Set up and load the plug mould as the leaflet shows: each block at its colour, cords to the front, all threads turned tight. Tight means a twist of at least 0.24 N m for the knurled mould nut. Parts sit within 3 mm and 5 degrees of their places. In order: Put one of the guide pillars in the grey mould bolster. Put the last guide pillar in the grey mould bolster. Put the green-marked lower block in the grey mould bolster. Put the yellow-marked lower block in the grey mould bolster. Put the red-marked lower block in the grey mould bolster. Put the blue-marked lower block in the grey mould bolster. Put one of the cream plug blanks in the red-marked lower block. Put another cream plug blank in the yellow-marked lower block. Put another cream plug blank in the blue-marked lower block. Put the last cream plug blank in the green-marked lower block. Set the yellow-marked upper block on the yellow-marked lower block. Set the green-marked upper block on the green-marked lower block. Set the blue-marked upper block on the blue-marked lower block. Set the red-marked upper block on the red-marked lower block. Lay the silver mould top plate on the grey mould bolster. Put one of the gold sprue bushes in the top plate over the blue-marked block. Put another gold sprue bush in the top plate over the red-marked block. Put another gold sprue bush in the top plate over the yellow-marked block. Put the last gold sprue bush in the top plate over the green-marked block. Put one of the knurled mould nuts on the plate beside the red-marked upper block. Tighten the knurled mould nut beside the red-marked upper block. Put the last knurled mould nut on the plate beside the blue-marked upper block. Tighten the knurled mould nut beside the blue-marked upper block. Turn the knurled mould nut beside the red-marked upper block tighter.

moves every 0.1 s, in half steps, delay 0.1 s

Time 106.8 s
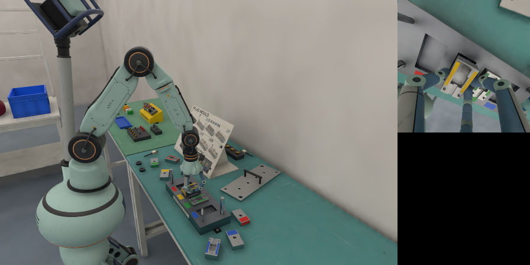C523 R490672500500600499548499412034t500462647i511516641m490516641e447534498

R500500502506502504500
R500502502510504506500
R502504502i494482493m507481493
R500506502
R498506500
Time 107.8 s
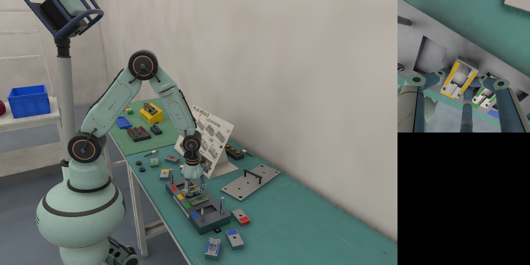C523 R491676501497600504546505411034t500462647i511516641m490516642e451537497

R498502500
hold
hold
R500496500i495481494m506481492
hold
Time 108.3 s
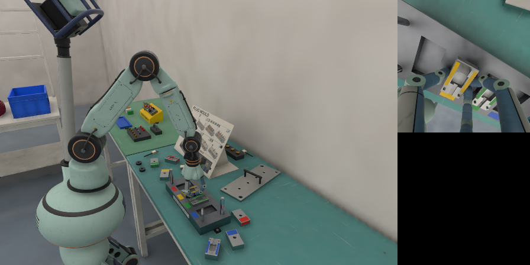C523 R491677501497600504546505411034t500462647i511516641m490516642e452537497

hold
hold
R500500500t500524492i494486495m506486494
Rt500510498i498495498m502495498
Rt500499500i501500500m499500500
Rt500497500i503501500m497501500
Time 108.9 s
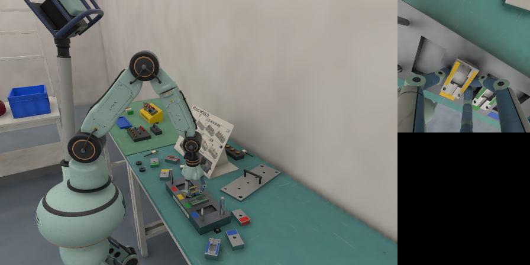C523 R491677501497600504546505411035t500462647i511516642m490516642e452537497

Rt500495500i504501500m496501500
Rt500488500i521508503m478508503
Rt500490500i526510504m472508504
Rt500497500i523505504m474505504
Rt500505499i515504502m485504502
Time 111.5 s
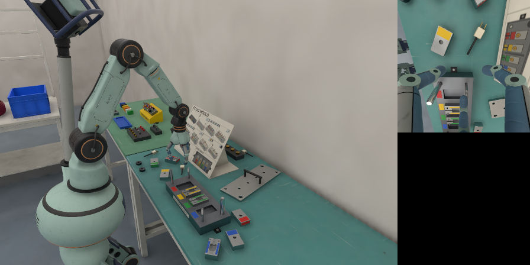C523 R474659554499600501599501512078t500453647i541524647m459524646e432529516

R461500625502420500500
R463502625502420498500
R463508621500422498500
R463520617500424500500
R473544593502440500500
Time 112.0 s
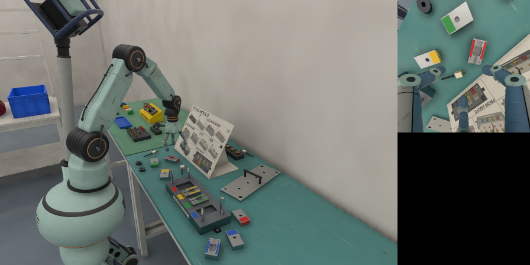C523 R464660585500600500569500572078t500453647i541524647m459524646e431535530

R482568563502460500500
R489566534502478500500
R496550514502492500500
R500526502
hold
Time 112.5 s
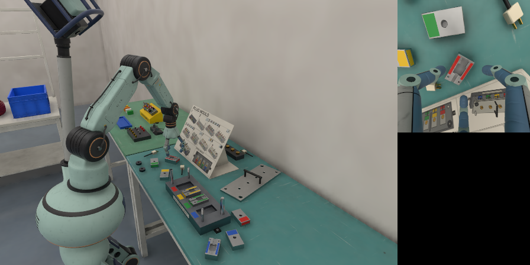C523 R460674597499600500547500588078t500453647i541524647m459524646e433547544

hold
hold
hold
R500508498
R500520496
R500534496
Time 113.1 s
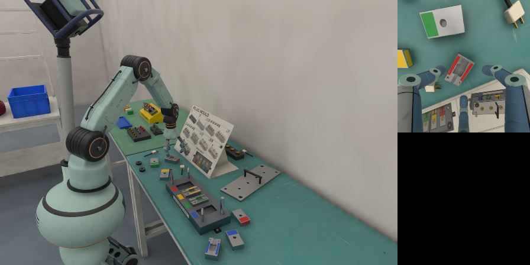C523 R460676596500600500547500588078t500453647i541524647m459524646e434548545

R500542498
R500536498
R502524500
R500512500
hold
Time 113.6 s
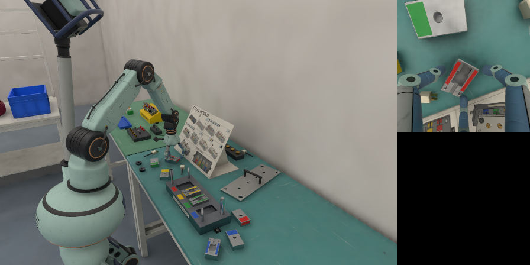C523 R460684596500600500547500588078t500453647i541524647m459524646e436553548

hold
Rt500506500i495497500m505497500
Rt500512500i490494500m510494500
Rt500512500i490494500m510494500
Rt500512500i489494500m510494500
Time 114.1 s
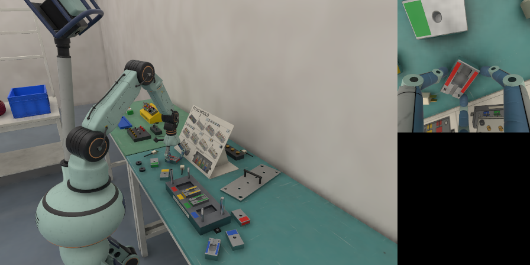C523 R460684596500600500547500588065t500461647i536520647m465520646e436553548

Rt500499500i489494500m503498500
Ri489493500m498500500
Rt500508498i496495498m506495498
Rt500520495i489490494m518489494
R500500498t500529490i480485488m528484488
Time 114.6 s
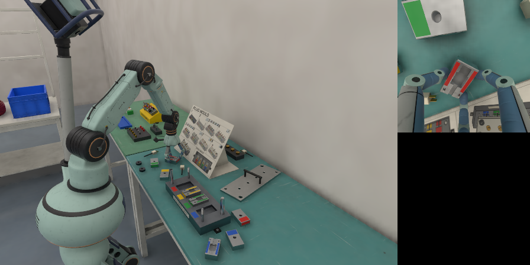C523 R460684596500600500547500588053t500461647i526517647m470518646e436553548

Rt500530488i477482486m525482487
Rt500531488i481480488m516481490
Rt500529489i489480491m507480493
Ri492479493m504480495
Ri493479493m504479495
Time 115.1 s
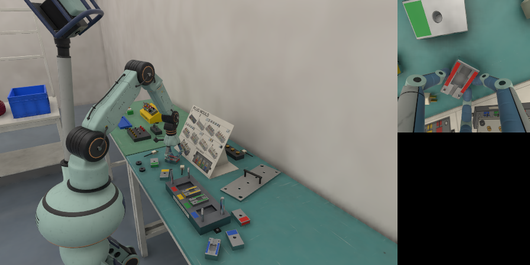C523 R460684596500600500547500588038t500463647i515516642m486517642e436553548

Ri494478493m504479494
R500496500
R500484500i496477493m502478494
R500464498
R500428498t500531488i498478493m501479494
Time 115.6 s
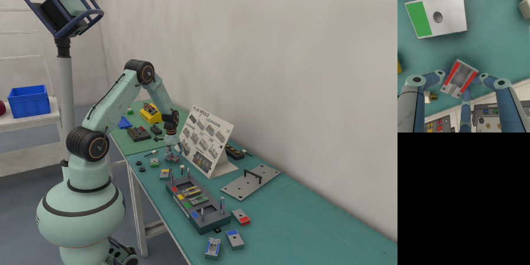C523 R460682596500600500547500588038t500462647i515515643m485515643e435552548

R500396498498502500500i499478494m500479495
R502378494498506500500
R504378484500514500500i500478494m499479495
R511398458500534500500
R518424429498554500500
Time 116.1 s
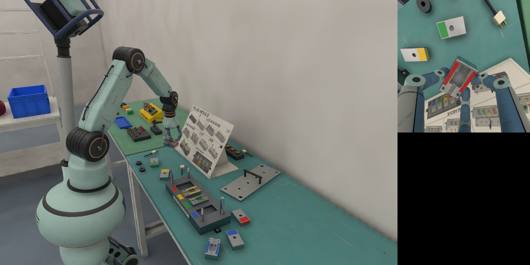C523 R461654593500600501555499584038t500461647i515514643m484514643e429538536

R525456407498570500500
R529482395498580500500
R529494391500584502500
R529496389500584500500
R529496387498584500500
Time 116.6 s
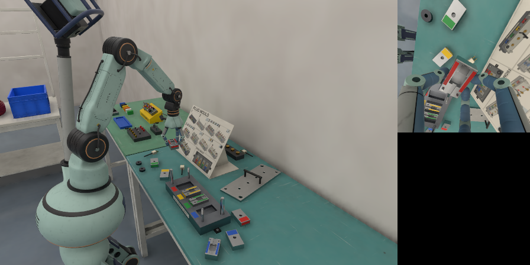C523 R468647566500600501596500527038t500460647i515514643m484514643e426527518

R529496391498584500500
R529496391498584500500
R529498391498582500500
R529500391498584500500t500533487i501479495
R529506393498582500500
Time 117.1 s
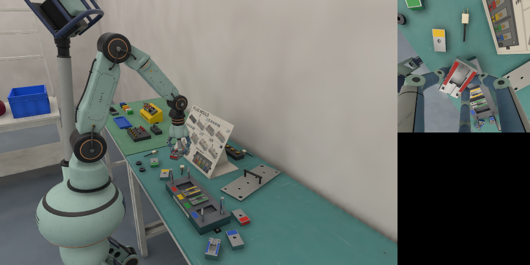C523 R477647536500600501586500449038t500460647i515514643m484514643e424522505

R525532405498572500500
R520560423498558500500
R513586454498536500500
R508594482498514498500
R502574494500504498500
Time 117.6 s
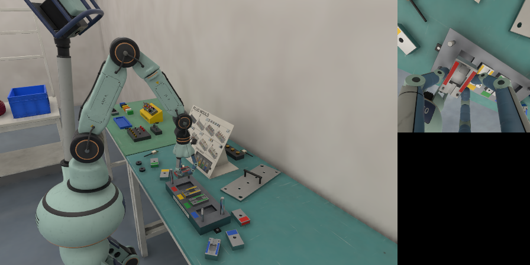C523 R482665515500600500547500412038t500460647i515514643m484514643e438528503

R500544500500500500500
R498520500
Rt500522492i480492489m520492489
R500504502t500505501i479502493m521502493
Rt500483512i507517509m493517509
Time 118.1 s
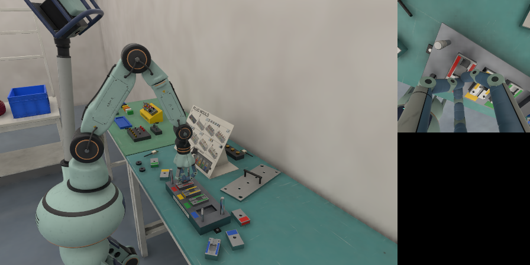C523 R482671515500600500547500412003t500494635i511497638m489497638e443532504

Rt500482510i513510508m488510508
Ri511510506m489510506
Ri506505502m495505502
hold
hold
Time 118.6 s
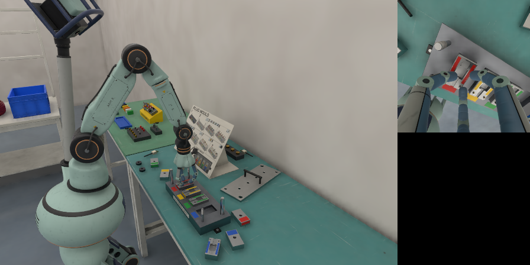C523 R482672515500600500547500412030t500477646i521511646m480511646e443532505

R500498500i500501500
R500484500t500487501i510506501m489506501
R500466498t500476501i520512501m479512501
R502446492500498500500i518511500m481511500
R507438480500494500500
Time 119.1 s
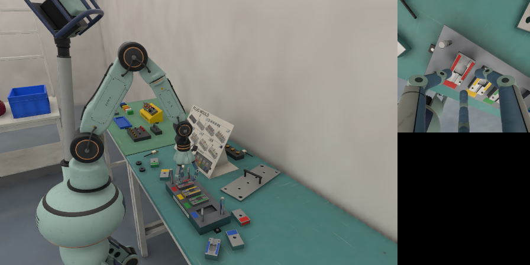C523 R482667515500600500547500412060t500461647i532518647m468519647e440530504

R521450445500484500500i505503499
R532468409500476502500
R539484387498470502500
R543494379498466500500
R543500377498466500500
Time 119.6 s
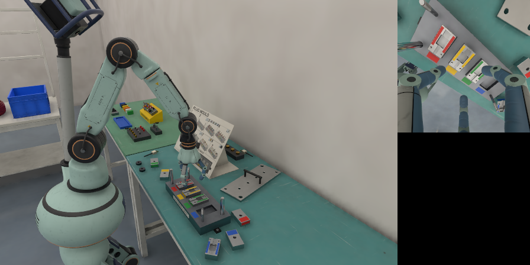C523 R490656494500600500564500423077t500453647i540523646m459524646e435525495

R543500377498466500500
R543500377498466500500
R543502379498466500500
R543502379498466500500
R543504377498466500500
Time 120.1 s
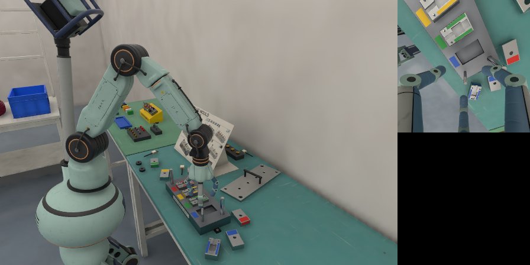C523 R501656460500600501585501448077t500453647i540523646m459524646e443530482

R541514379498466500500
R539528387498470500500
R532556409498476498500
R522576439498484498500
R511568470498490500500
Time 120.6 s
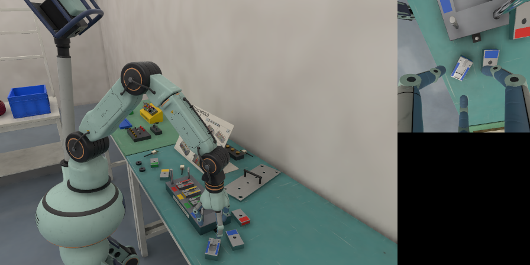C523 R511665432500600501596501473078t500453647i540523646m459524646e455542465

R504548490
R502524500498500498500
hold
hold
hold
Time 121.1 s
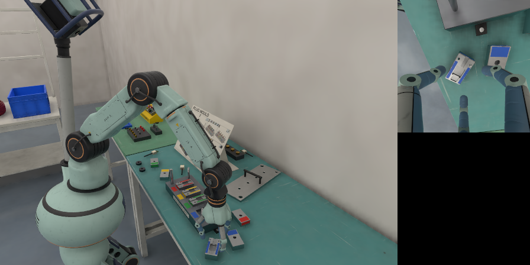C523 R512674429500600500597500476078t500453647i540523646m459524646e460549461

hold
R498510500
R498522502
R498536502
R498546502
R498540500
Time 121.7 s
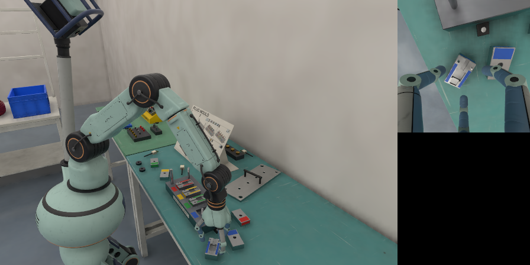C523 R512678429500600500597500475078t500453647i540523646m459524646e462552460

R500526500
R500512500
R500504500
hold
Rt500506500i495497500m505497500
Rt500512500i490494500m510494500
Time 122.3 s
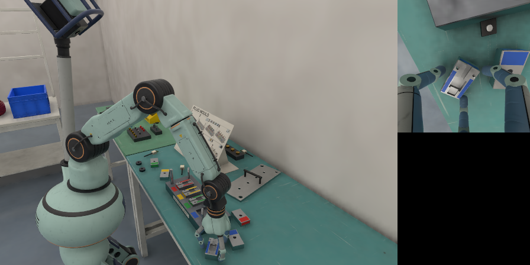C523 R512685429500600500597500475077t500453647i540523646m459524646e464555459

Rt500512500i490494500m510494500
Rt500512500i490494500m510494500
Rt500500499i500499500m510494500
Rt500499499i502500500m510493500
Rt500508498i494495498m504496498
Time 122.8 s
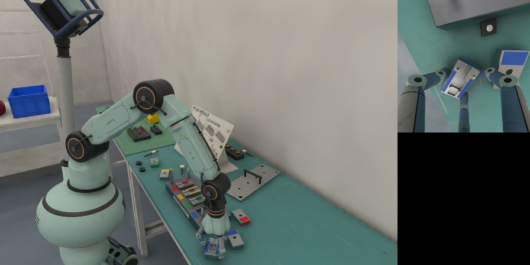C523 R512685429500600500597500475057t500462648i531519647m470519647e464555459

Rt500519495i481488493m512491494
Rt500529491i472483488m521485488
Rt500530489i475482487m523482487
Rt500530488i485482491m517481489
Rt500528489i494481494m509481492
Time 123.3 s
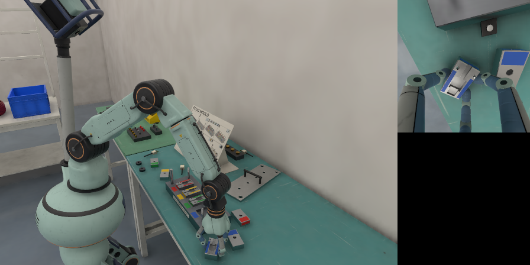C523 R512685429500600500597500475039t500463647i515517643m484517643e464555459

Ri496480494m506480493
Ri497480494m505480493
hold
R500496500i498479495m504479494
R500482500
R500460500i499479495m502479494
R500422500i500479495m501479494
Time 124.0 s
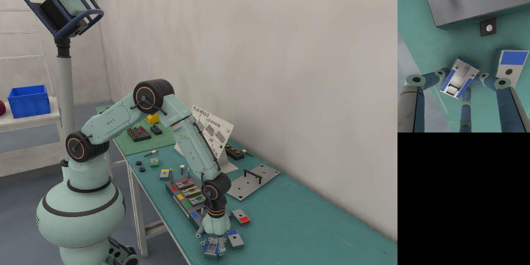C523 R512684429500600500597500475038t500462647i515515643m485515643e464555459

R498392502500498500500i501479495m500479494
R496382512500484500500m499479495
R495392526500464502500i502479496
R493422544500440502500
R490454556500422502500
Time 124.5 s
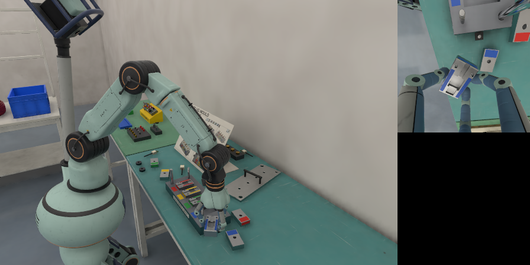C523 R511658432501600500599499489038t500461647i516514643m485514643e452540466

R488478562500412502500
R490492562500412502500
R490498562500412502500
R490498562500410502500
R488496562500412502500
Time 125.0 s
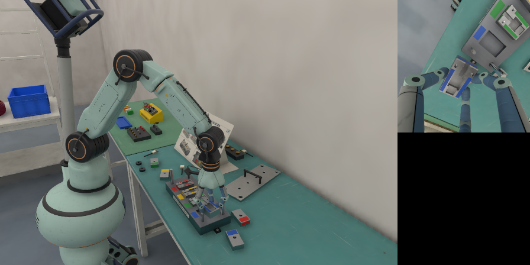C523 R509652448500600500577500564038t500460647i516514643m485514643e447533475

R488496562502412502500
R488496562502412500500
R490498562500412500500t500532488m498480495
R488514562500412500500
R490532558500418500500
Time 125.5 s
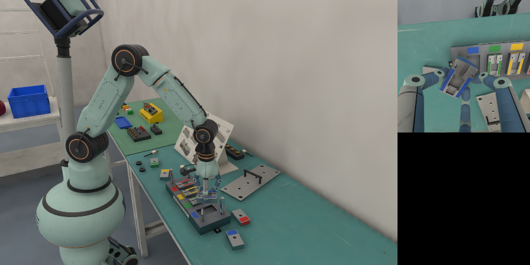C523 R505652466500600500503500600038t500460647i516514643m485514643e444530483

R491562546500436500500
R495582530500458502500
R498570512500480500500
R498546502
R498520500500500500500
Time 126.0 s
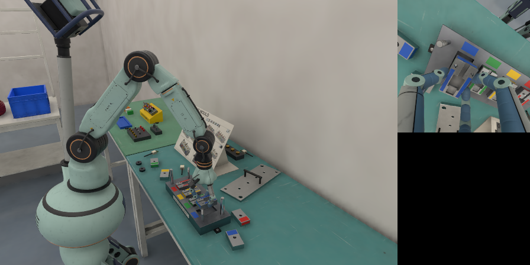C523 R504669476500600500453500588038t500460647i516514643m485514643e452537486

R498504500500500500500
hold
hold
hold
R500498500498500500500
R500500498494502500500
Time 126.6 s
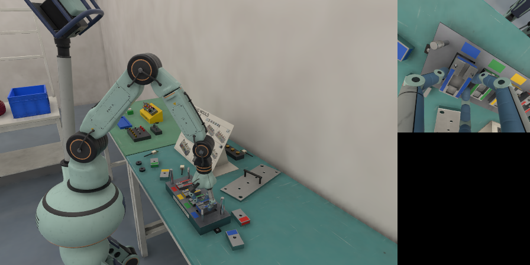C523 R503672476500600500453500588038t500460647i516514643m485514643e454538486

R500502496494502500500t500532487i503480496m498480496
R500504498496500500500
R500506500
R500506500
R500506500
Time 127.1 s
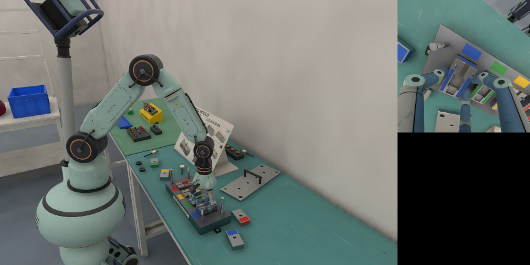C523 R503674476499600497453502588038t500460647i516514644m485514643e456540486

R500504500
R500506500
R500506500
R500504500
hold
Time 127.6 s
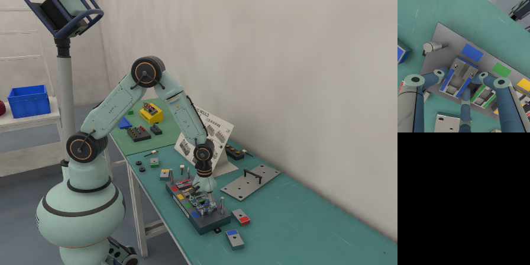C523 R503677476499600497453502588038t500460647i516514644m485514643e457541486

hold
R498500500t500517495i501490498m499490498
Rt500501500i499500500m501500500
Rt500498500i502501500m498501500
R500500498t500496500i504502500m496502500
